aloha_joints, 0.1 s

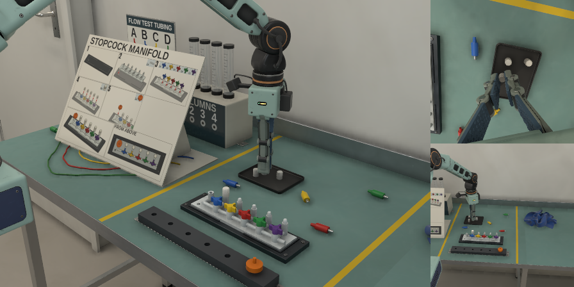R joints 3 55 -20 76 20 52 37, 610 -156 50, 0 0 -100, 91 42 0, 12. Torso joints 346. Base. Camera -179 -740 520, 67 62 -40, 68 -73 -1
[0.056, 0.963, -0.341, 1.331, 0.352, 0.908, 0.654, 0.09, 0.346, 0.000, 0.000, 0.000]

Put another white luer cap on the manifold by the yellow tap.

[0.047, 0.908, -0.360, 1.343, 0.343, 0.953, 0.584, 0.00, 0.347, 0.000, 0.000, 0.000]
